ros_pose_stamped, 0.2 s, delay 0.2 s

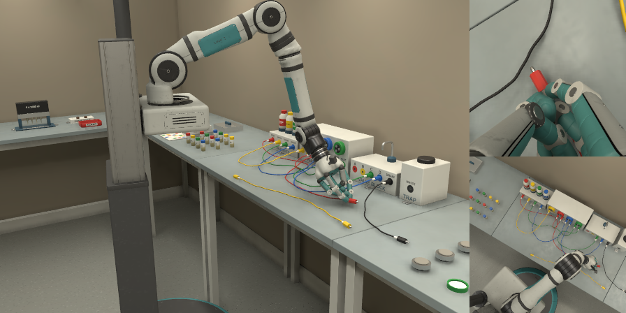R 590 -204 28, 30 -57 -77, -35 68 -64, 19, tips 0 29 92, 9 -4 147, -4 -9 131, 7 -12 112, -10 -3 147. Base. Camera -125 -1477 578, 25 93 -27, 96 -27 -3
pose: {position: {x: 0.5901, y: -0.2045, z: 0.0278}, orientation: {x: -0.224, y: 0.913, z: -0.332, w: 0.082}}
gripper: {position: 0.0194}
thumb: {thumb_x: 0.0000, thumb_y: 0.0293, thumb_z: 0.0917}
index: {index_x: 0.0090, index_y: -0.0035, index_z: 0.1470}
middle: {middle_x: -0.0042, middle_y: -0.0089, middle_z: 0.1307}
ring: {ring_x: 0.0068, ring_y: -0.0122, ring_z: 0.1118}
little: {little_x: -0.0096, little_y: -0.0025, little_z: 0.1474}
base: {forward: 0.0000, left: 0.0000, turn_left: 0.000}

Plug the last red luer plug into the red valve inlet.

pose: {position: {x: 0.5547, y: -0.2077, z: 0.0319}, orientation: {x: -0.149, y: 0.930, z: -0.332, w: 0.056}}
gripper: {position: 0.0226}
thumb: {thumb_x: 0.0000, thumb_y: 0.0272, thumb_z: 0.0980}
index: {index_x: 0.0022, index_y: -0.0035, index_z: 0.1434}
middle: {middle_x: -0.0075, middle_y: -0.0115, middle_z: 0.1265}
ring: {ring_x: 0.0099, ring_y: -0.0139, ring_z: 0.1053}
little: {little_x: -0.0022, little_y: -0.0018, little_z: 0.1435}
base: {forward: 0.0001, left: 0.0000, turn_left: 0.000}
